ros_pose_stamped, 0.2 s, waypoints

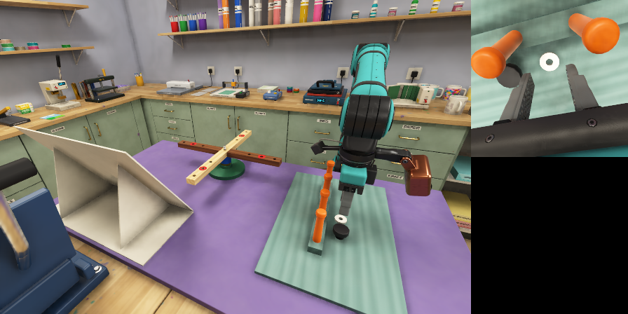R 779 85 64, 0 0 -100, -99 -14 0, 41. Camera 1284 119 440, -72 -51 -47, -56 83 -5
pose: {position: {x: 0.7788, y: 0.0850, z: 0.0640}, orientation: {x: 0.755, y: -0.656, z: -0.001, w: 0.002}}
gripper: {position: 0.0414}

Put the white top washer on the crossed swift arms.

pose: {position: {x: 0.7783, y: 0.0848, z: 0.0624}, orientation: {x: 0.757, y: -0.653, z: 0.002, w: 0.000}}
